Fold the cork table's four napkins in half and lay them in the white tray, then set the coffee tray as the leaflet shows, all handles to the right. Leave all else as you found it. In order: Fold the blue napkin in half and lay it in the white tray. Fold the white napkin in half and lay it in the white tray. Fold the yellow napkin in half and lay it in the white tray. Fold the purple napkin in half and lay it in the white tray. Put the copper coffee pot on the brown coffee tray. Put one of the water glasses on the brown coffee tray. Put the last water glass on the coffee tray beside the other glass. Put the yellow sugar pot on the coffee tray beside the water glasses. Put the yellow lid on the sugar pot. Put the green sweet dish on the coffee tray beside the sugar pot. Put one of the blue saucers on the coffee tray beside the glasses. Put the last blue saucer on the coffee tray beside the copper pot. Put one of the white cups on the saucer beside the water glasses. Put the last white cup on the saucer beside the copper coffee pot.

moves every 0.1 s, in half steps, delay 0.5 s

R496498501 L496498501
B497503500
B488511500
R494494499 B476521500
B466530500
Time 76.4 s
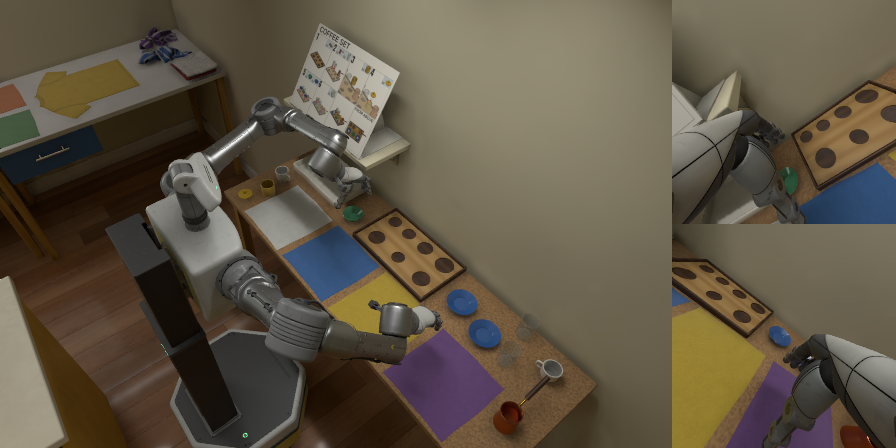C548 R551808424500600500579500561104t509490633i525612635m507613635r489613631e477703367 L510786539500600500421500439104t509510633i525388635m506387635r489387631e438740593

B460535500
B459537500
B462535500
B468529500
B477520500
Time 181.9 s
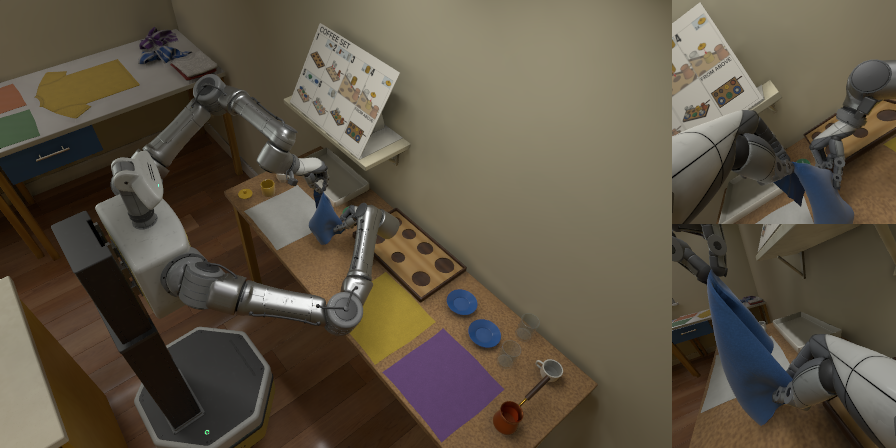C548 R495816535429571502504500600000t517542636i518556636m507547573r489544565e498787428 L482774538518598504420517443000t518452634i517438635m507451568r489453560e396715587

Rt502520493r500502499 Lt501487495
Rt502520493 Lt501487495
Rt502520493 Lt501487495
Rt502520493 Lt501487495
Rt502520493 Lt501487495
Rt502520493 Lt501487495
Rt502520493 Lt501487495
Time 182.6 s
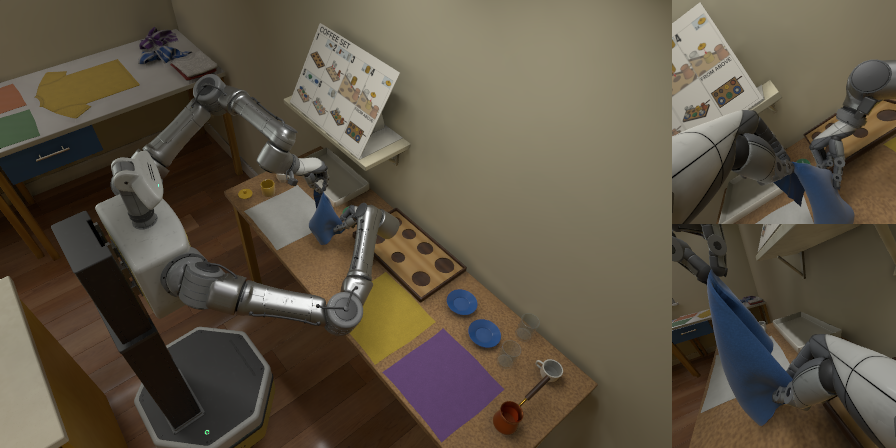C548 R495816535429571502504500600000t517542636i518556636m507548568r489547560e498787428 L482774538518598504420517443000t518452634i517438635m507451568r489453560e396715587

Rt502520493 Lt501487495
Rt502520493 Lt501487495
Rt502520493 Lt501487495
Rt502520493 Lt501487495
Rt502520493 Lt501487495
R498496498500502498500t502520493 L496498501t501487495
R501494494499506496500t502520493 L494500501t501487495
R503492485500510492500t502520493 L493502503502500500500t501487495
R506490478500514488500t502520493 L493504505504500497500t501487495
R509490474501518484500t502520493 L493508505t501487495
R509488474500520482500t502520493 L491510508501500496500t501487495
R509484474500522482500t502520493 L491512508503500495500t501487495
R509482472500522482500t502520493 L493512507503500495500t501487495
R509482472500522482500t502520493 L495512507503500495500t501487495
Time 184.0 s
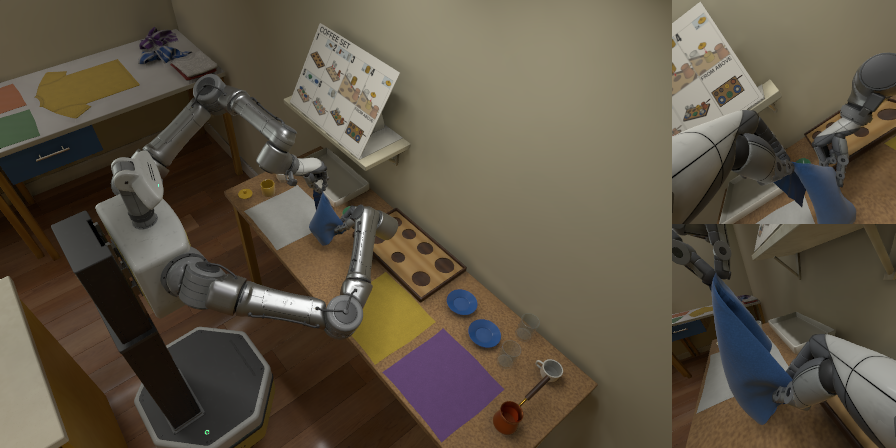C548 R497815533433574506509500600000t517542636i518556636m507548568r489547560e498786424 L482774539518598505420518443000t518452634i517438635m507451568r489453560e396715587

R509484472500522480500t502520493 L495514505503500495500t501487495
R507484474500522480500t502520493 L493514505t501487495
R505482475500522482500t502520493 L495514505504500497500t501487495
R505482475500522482500t502520493 L495516505503500495500t501487495
R505482475500522480500t502520493 L496516503503500495500t501487495
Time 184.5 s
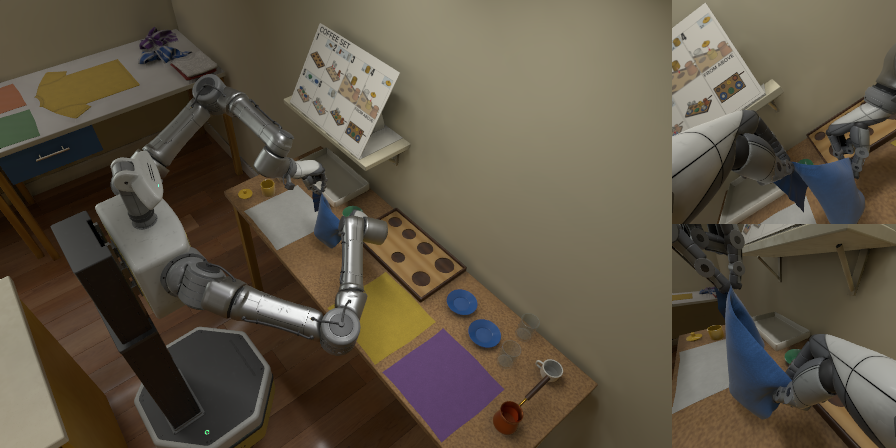C548 R501812526449584518528497596000t517542636i518556636m507548568r489547560e496779409 L481778541522597507421522443000t518452634i517438635m507451568r489453560e395716588

R504480477500522480500t502520493 L496516503503500495500t501487495
R504480479500522482500t502520493 L496518503503500495500t501487495
R504480479500522482500t502520493 L498518502503500495500t501487495
R502480479500522482500t502520493 L500518502503500495500t501487495
R502480481500522480500t502520493 L500520500503500495500t501487495
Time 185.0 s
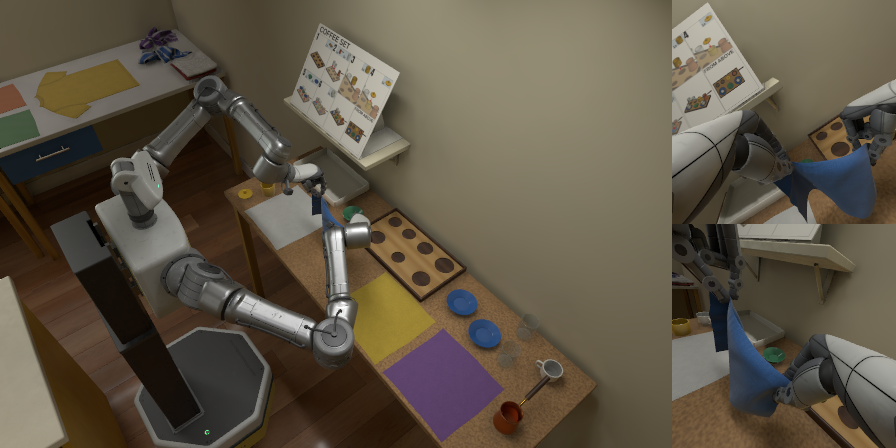C548 R504808519470592526547490588000t517542636i518556636m507548568r489547560e493772397 L481782542526596510422527444000t518452634i517438635m507451568r489453560e395718589

R500480482500522480500t502520493 L500520498503500495500t501487495
R500478482500522480500t502520493e497502496 L500520498503500495500t501487495
R501478484500522480500t502520493 L500520498t501487495
R499478486500522482500t502520493 L502520498503500495500t501487495
R497482486499520484500t502520493 L502520498t501487495
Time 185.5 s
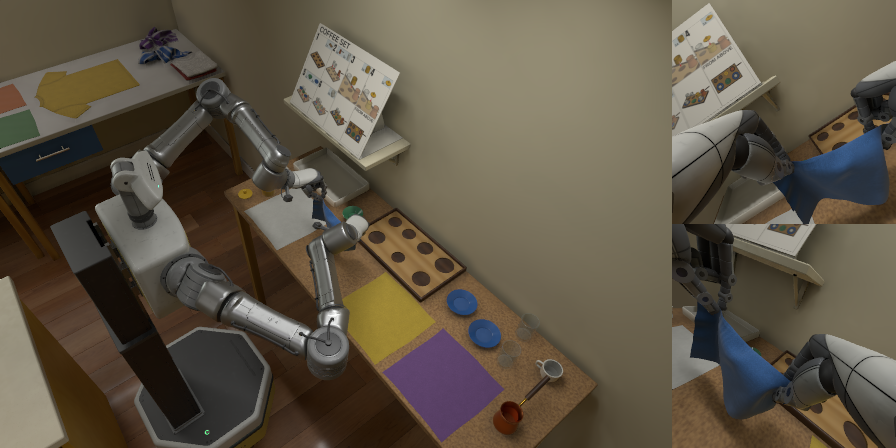C548 R507803513492595531561480576000t517542636i518556636m507548568r489547560e489771390 L481787543529595513423531445000t518452634i517438635m507451568r489453560e397720589

R498484488499516486500t502520493 L502516498502500498500t501487495
R497486493500512488500t502520493 L502510498502500498500t501487495
R495490497498508492500t502520493 L500506498502500498500t501487495
Rt502520493 Lt501487495
Rt502520493 Lt501487495
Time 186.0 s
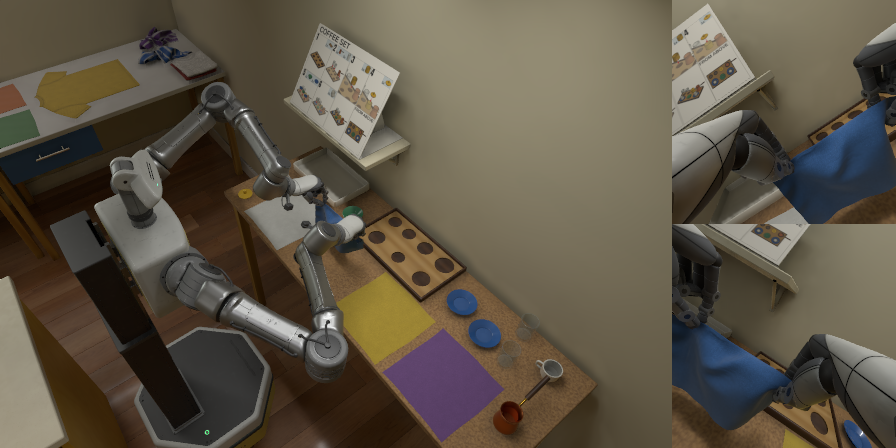C548 R509798509516594530571468562000t517542636i518556636m507548568r489547560e489772389 L482793542533593515424536446000t518452634i517438635m507451568r489453560e400723588

Rt502520493 Lt501487495
Rt502520493 Lt501487495
Rt502520493 Lt501487495
R498498500t502520493 Lt501487495
Rt502520493 Lt501487495
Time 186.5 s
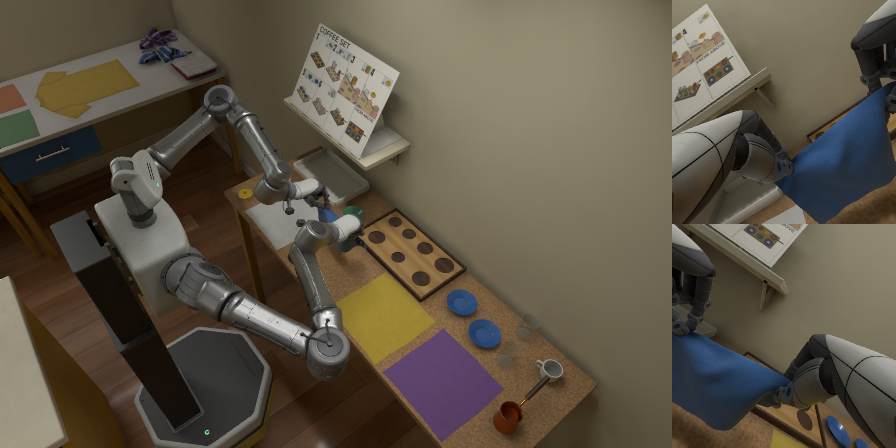C548 R509796507525593528574463557000t517542636i518556636m507548568r489547560e490774391 L483796542534593516424537446000t518452634i517438635m507451568r489453560e402725587

Rt502520493 Lt501487495
Rt502520493 Lt501487495
Rt502520493 Lt501487495
R495498505t502520493 L495498507t501487495
R491498514t502520493 L493500516t501487495
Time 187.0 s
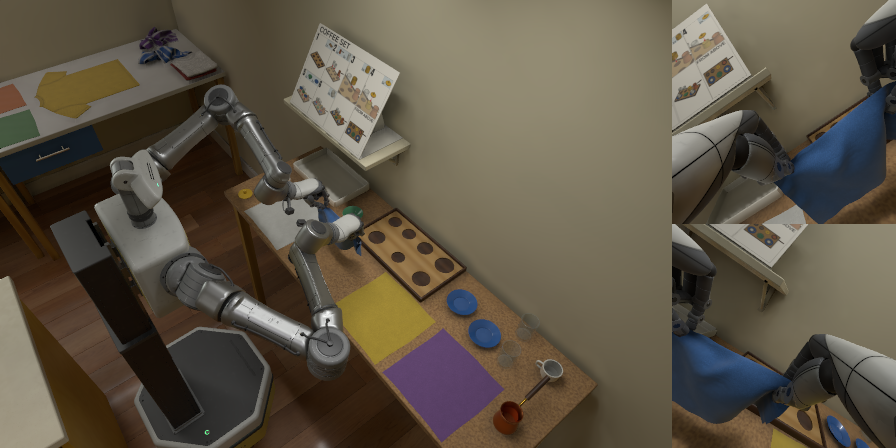C548 R509796507525593528574463557000t517542636i518556636m507548568r489547560e490774391 L483796542534593516424537446000t518452634i517438635m507451568r489453560e402725587

R489500527502500498500t502520493 L489500525502500498500t501487495
R486500535t502520493 L484500534t501487495
R484500542501500496500t502520493 L484500542502500498500t501487495
R480500545503500495500t502520493 L482500544501500496500t501487495
R480500545t502520493 L481500547501498496500t501487495
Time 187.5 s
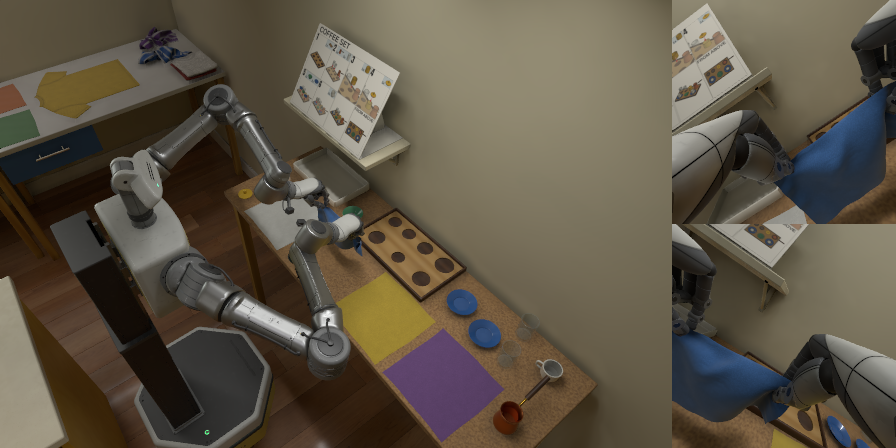C548 R509796508525593528574463557000t517542636i518556636m507548568r489547560e490774392 L483796542534593516424537446000t518452634i517438635m507451568r489453560e402725587

R482498544502500498500t502520493e515518558 L480500545502498498500t501487495
R483498546501500496500t502520493e514518560 L482500544504500497500t501487495
R483500546503500495500t502520493e510520559 L483500546504500497500t501487495
R480500545t502520493 L481498547502500498500t501487495
R480500545504500497500t502520493 L481500547502500498500t501487495
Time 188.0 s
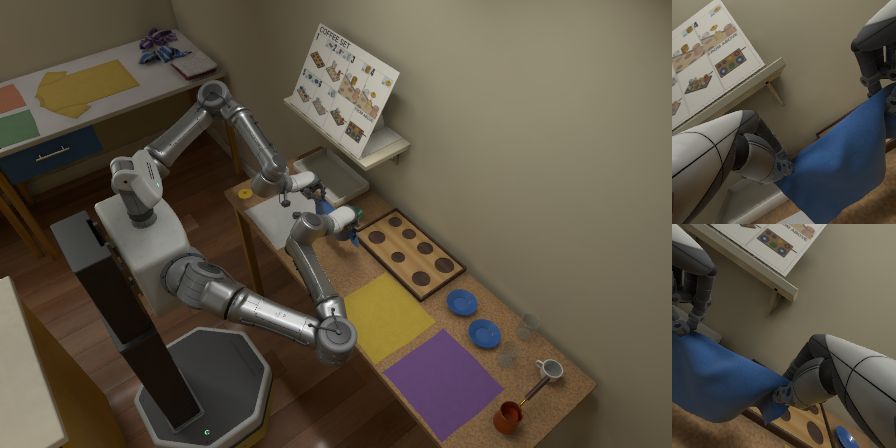C548 R506796518527591530573460556000t517542636i518556636m507548568r489547560e494781403 L480796553537591517425540447000t518452634i517438635m507451568r489453560e396725594

R481500547t502520493 L480500545503500495500t501487495
R483500546502500498500t502520493 L482500544t501487495
R482500544503500495500t502520493 L483500546502500498500t501487495e465500521
R482500544t502520493 L482500544502500498500t501487495
R480500545504500497500t502520493 L480500545503500495500t501487495
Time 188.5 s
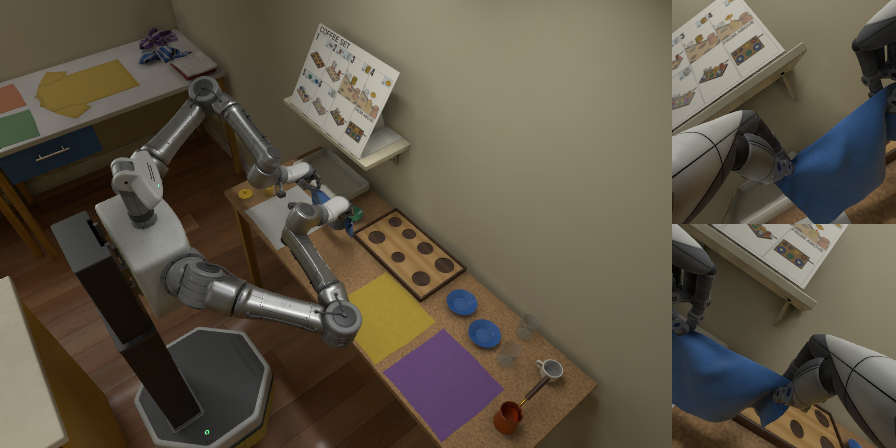C548 R502797531530590531571457555000t517542636i518556636m507548568r489547560e497786419 L476796565539590519426543447000t518452634i517438635m507451568r489453560e386725601

R482500544t502520493e498506551 L480500545t501487495
R482500544501500496500t502520493e498502551 L483500546502498498500t501487495
R482500544503500495500t502520493e494506552 L482500544502498498500t501487495
R482500544t502520493 L482500544503500495500t501487495
R482500544504500497500t502520493 L482500544t501487495
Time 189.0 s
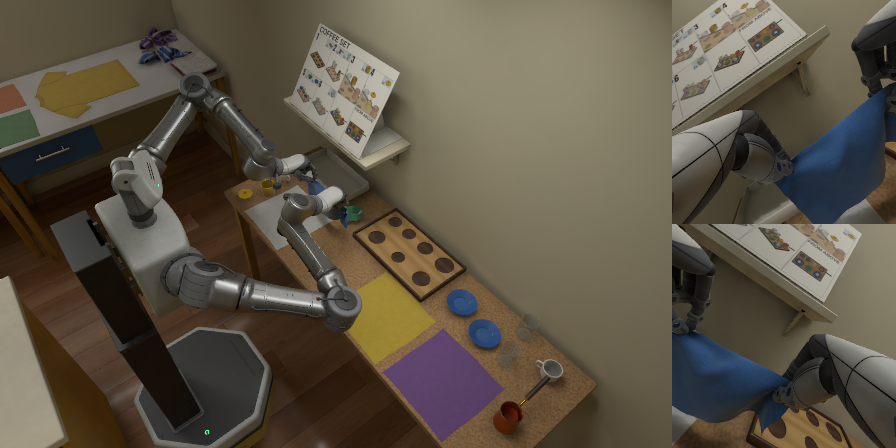C548 R498797543532589533570454554000t517542636i518556636m507548568r489547560e498790433 L472797578541589521428546449000t518452634i517438635m507451568r489453560e376725608

R482500544t502520493 L482500544502500498500t501487495
R482500544504500497500t502520493 L482500544502500498500t501487495
R484500544503500495500t502520493 L482500544503500495500t501487495
R484500544503500495500t502520493e490498543 L484500544t501487495
R484500544503500495500t502520493 L484500544503500495500t501487495
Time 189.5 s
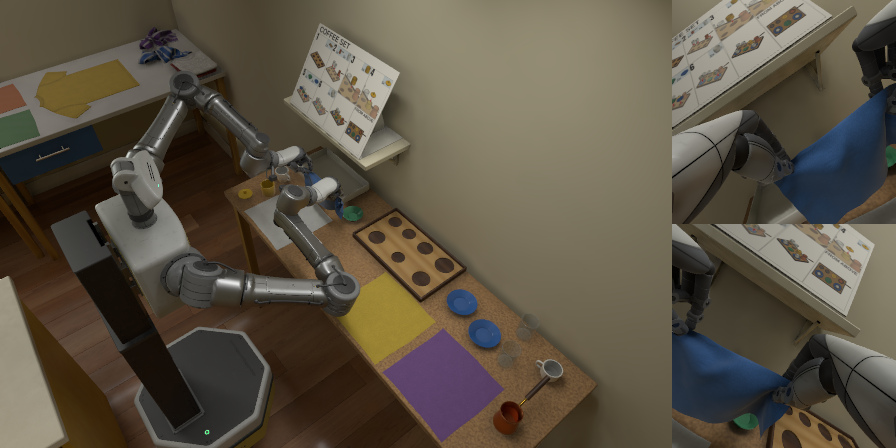C548 R494798556534587535569451553000t517542636i518556636m507548568r489547560e497792447 L468798591544587523429549449000t518452634i517438635m507451568r489453560e366727613

R486500542503500495500t502520493 L486500543503500495500t501487495
R488500543t502520493 L486500545t501487495e473506507
R490500545t502520493 L488498545502500498500t501487495e476502505
R492500544502500500500t502520493 L490498545t501487495e478504504
R492500544t502520493 L494500544t501487495e482506503
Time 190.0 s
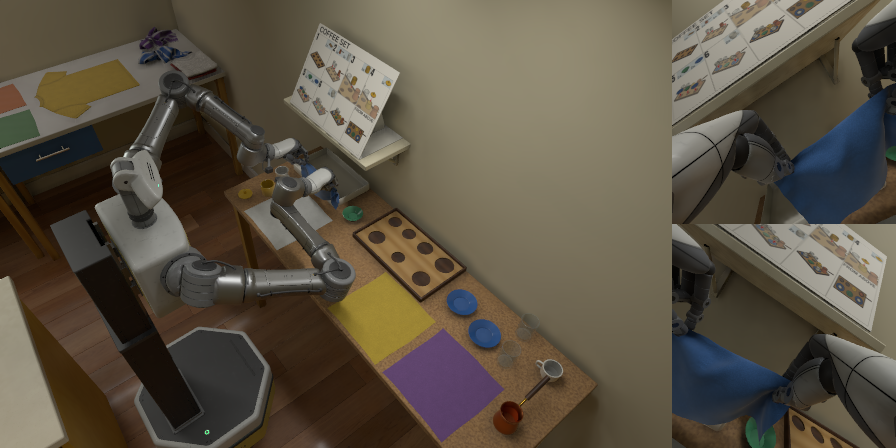C548 R490798569538585537568448552000t517542636i518556636m507548568r489547560e494793460 L464798603546585525431552450000t518452634i517438635m507451568r489453560e355729617

R497500545502498500500t502520493 L499500545t501487495e490504502
R501500545t502520493 L501500545t501487495e493506503
R504498540t502520493 L502498540t501487495
R504500532t502520493 L503500534t501487495
R503500524t502520493 L503500526t501487495
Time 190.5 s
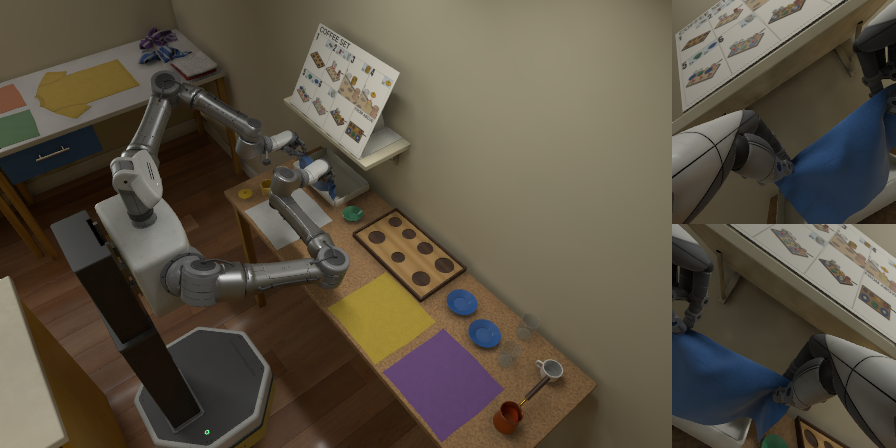C548 R487799582539584538567446551000t517542636i518556636m507548568r489547560e490793472 L461798616548584526432554451000t518452634i517438635m507451568r489453560e347730619

R501498518t502520493 L503498518t501487495
R502496508t502520493 L502496508t501487495i502514495
Rt502520493 Lt501487495
R499498496t502520493 Lt501486495
Rt502520493 Lt501486495
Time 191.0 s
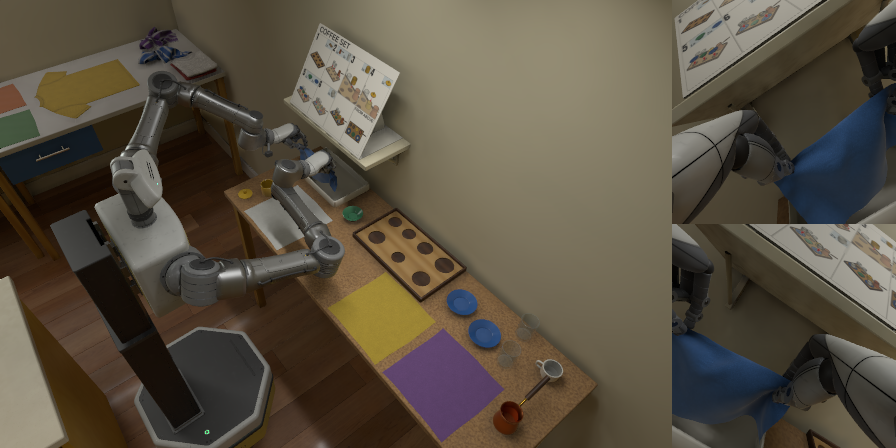C548 R488799593539584538567446552000t517542636i518556636m507548568r489547560e486791480 L462799628548584526432554451000t518452634i517438635m507451568r489453560e343731620

R500498498t502520493 L500498498t501486495
Rt502520493 Lt501487495
Rt502520493 Lt501487495
R501498494t502520493 L501496494t501487495
Rt502520493 L503496493t501487495
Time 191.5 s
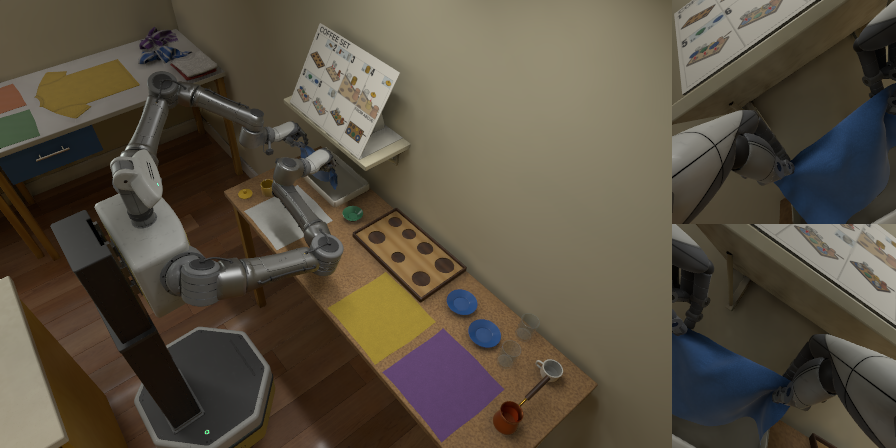C548 R488799595539584538566446551000t517542636i518556636m507548568r489547560e485791482 L462799630548584526432554451000t518452634i517438635m507451568r489453560e343731620

Rt502520493 Lt501487495
Rt502520493 Lt501487495
R500498498t502520493 Lt501487495
Rt502520493 Lt501487495
Rt502520493 Lt501487495
Rt502520493 Lt501487495
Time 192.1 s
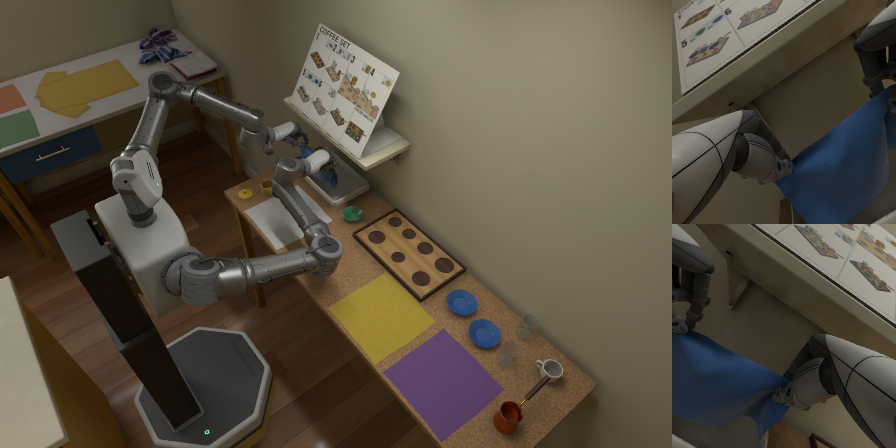C548 R488799595539584538566446551000t517542636i518556636m507548568r489547560e485791482 L462799630548584526432554451000t518452634i517438635m507451568r489453560e343731620

Rt502520493 Lt501487495
Rt502520493 Lt501487495
Rt502520493 Lt501487495
Rt502520493 Lt501487495
Rt502520493 Lt501487495
Rt502520493 Lt501487495
Rt502520493 Lt501487495
Rt502520493 Lt501487495
Rt502520493 Lt501487495
Rt502520493 Lt501487495
Rt502520493 Lt501487495
Rt502520493 Lt501487495
Rt502520493 Lt501487495
Rt502520493 Lt501487495
Rt502520493 Lt501487495
Rt502520493 Lt501487495
Rt502520493 Lt501487495
Rt502520493 Lt501487495
Rt502520493 Lt501487495
Rt502520493 Lt501487495
Rt502520493 Lt501487495
Rt502520493 Lt501487495
Rt502520493 Lt501487495
Rt502520493 Lt501487495
Rt502520493 Lt501487495
Rt502520493 Lt501487495
Rt502520493 Lt501487495
Rt502520493 Lt501487495
Rt502520493 Lt501487495
Rt502520493 Lt501487495
Rt502520493 Lt501487495
Rt502520493 Lt501487495
Rt502520493 Lt501487495
Rt502520493 Lt501487495
Rt502520493 Lt501487495
Rt502520493 Lt501487495
Rt502520493 Lt501487495
Rt502520493 Lt501487495
Rt502520493 Lt501487495
Rt502520493 Lt501487495
Rt502520493 Lt501487495
Rt502520493 Lt501487495
Rt502520493 Lt501487495
R502502500t502520493 L500504500t501487495
R502508502t502520493 L502510502t501487495
R503516506t502520493 L505516505t501487495
R506522509t502520493 L506520509t501487495
R509524513t502520493e495504507 L509524513t501487495
R513524514502500500500t502520493 L511524514t501487495
R515522513t502520493 L513522516t501487495
R517520515t502520493 L517520515t501487495
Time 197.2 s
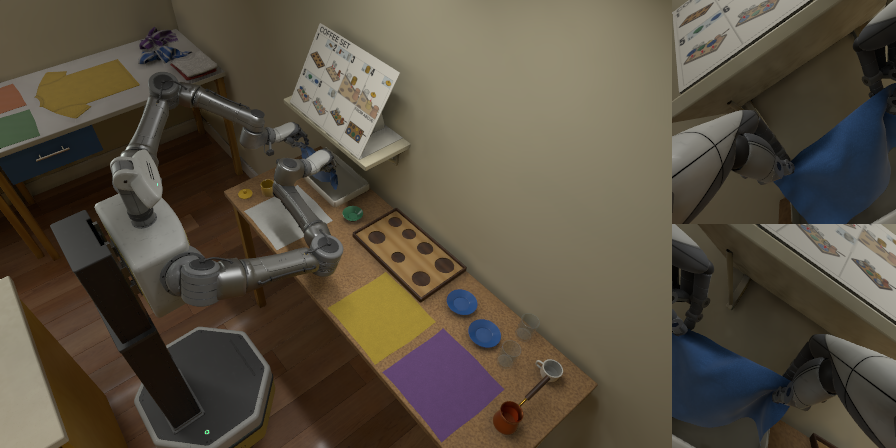C548 R489800596539584538566446551000t517542636i518556636m507548568r489547560e485792482 L463800630548584526432554451000t518452634i517438635m507451568r489453560e344732620

R519518515t502520493 L519518515t501487495
R519518515t502520493 L519520515t501487495
R519520513t502520493 L519518515t501487495
R519520513500500502500t502520493 L519518515500500502500t501487495
R519520513t502520493 L519522513t501487495e534512495
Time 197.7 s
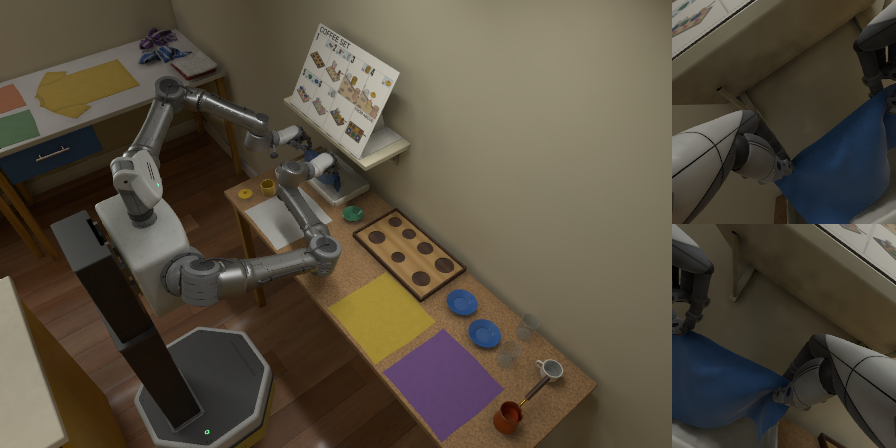C548 R492807600539584539566445551000t517542636i518556636m507548568r489547560e484794484 L466807634548584526432554451000t518452634i517438635m507451568r489453560e347737621

R518522511498500502500t502520493 L516522511t501487495
R518522511t502520493 L518522511498500500500t501487495
R517520513t502520493e492498512 L517522513498500502500t501487495
R516522511500500502500t502520493 L519520513t501487495
R518522511t502520493 L517520513t501487495
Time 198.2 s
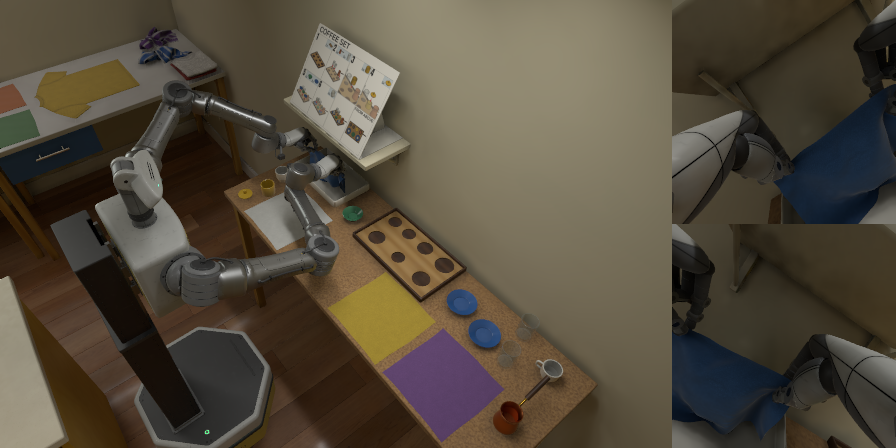C548 R497813605538584538567446551000t517542636i518556636m507548568r489547560e482795486 L471813639548584525431554451000t518452634i517438635m507451568r489453560e353741621

R518522511498500502500t502520493 L516522511498500502500t501487495
R518522511t502520493 L516522511t501487495
R518522511t502520493 L518522511t501487495
R518522511500500502500t502520493 L519522513500498500500t501487495
R518522511498500502500t502520493 L518522511498500502500t501487495
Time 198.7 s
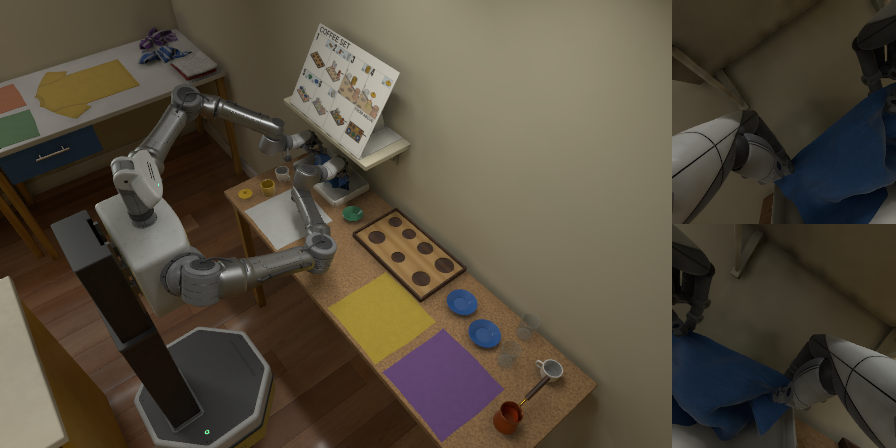C548 R502820609537585537568448552000t517542636i518556636m507548568r489547560e480796488 L476820643546585525430552451000t518452634i517438635m507451568r489453560e360745620

R516522511t502520493 L516522511t501487495
R514518509t502520493 L516518509t501487495
R512514508500500502500t502520493 L512514510500498500500t501487495
R509510504t502520493 L511510504t501487495
R509506502t502520493 L507506503500500502500t501487495
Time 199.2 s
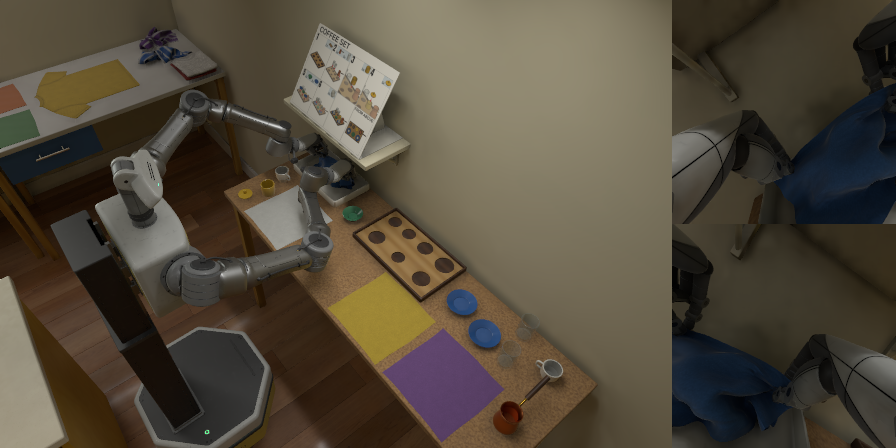C548 R508827612535586536569450553000t517542636i518556636m507548568r489547560e477797491 L482827647545586524430551450000t518452634i517438635m507451568r489453560e366750619

R504504499t502520493 L502502500t501487495
Rt502520493 L500498498500500500500t501487495
Rt502520493 Lt501487495
Rt502520493 Lt501487495
Rt502520493 L499498496t501487495
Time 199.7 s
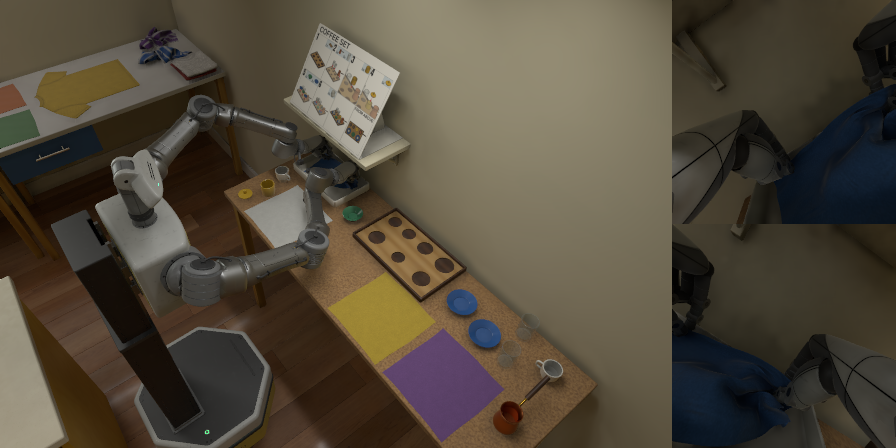C548 R512832616534587535569451553000t517542636i518556636m507548568r489547560e474798495 L486832650544587523429549449000t518452634i517438635m507451568r489453560e372754617

Rt502520493 Lt501487495
Rt502520493 Lt501487495
Rt502520493 L499498494t501487495
Rt502520493 Lt501487495
Rt502520493 Lt501487495
Rt502520493 Lt501487495
Rt502520493 Lt501487495
R497496494t502520493 L497494496t501487495
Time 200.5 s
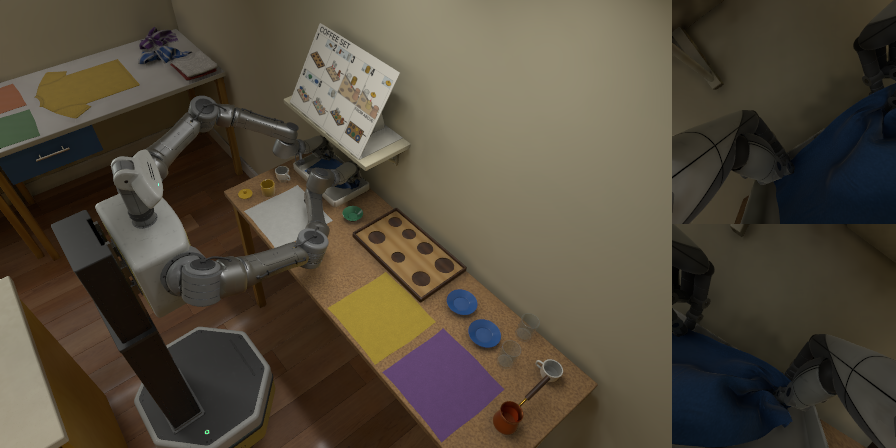C548 R512833616534587535569451553000t517542636i518556636m507548568r489547560e473799495 L486833651543587523429549449000t518452634i517438635m507451568r489453560e373754617

R494490491t502520493 L493488493t501487495
R489484488498500500500t502520493 L488482488t501487495
R483480485t502520493e510488498 L485474485502500498500t501487495
R480476483498502500500t502520493 L480468483t501487495
R478474482t502520493 L480466480t501487495
R478472482498500498500t502520493 L478464480502500498500t501487495
R478472480498500498500t502520493 L477466478t501487495
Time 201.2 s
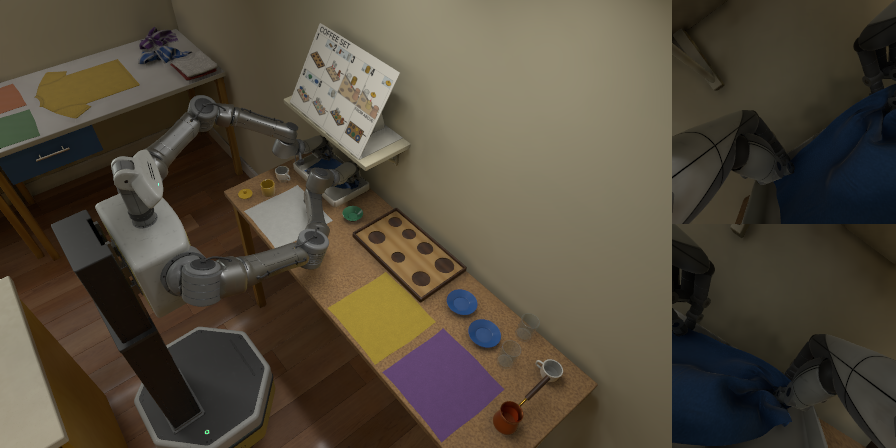C548 R512832615534587535569451553000t517542636i518556636m507548568r489547560e474799494 L485832650543587523429549449000t518452634i517438635m507451568r489453560e372753617

R476472482498502500500t502520493 L478466480t501487495
R476474482498502500500t502520493 L478464480502502498500t501487495
R476474480t502520493 L477466478t501487495e484478501
R475476478496500501500t502520493 L478466480502500498500t501487495
R475476478t502520493 L479464478t501487495
